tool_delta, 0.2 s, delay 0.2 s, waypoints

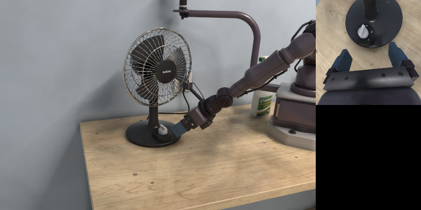R 95 415 898, -63 68 36, 48 -2 88, 94. Camera 496, 1 36 93, 100 -2 0

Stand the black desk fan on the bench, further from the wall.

R505502500500506503500
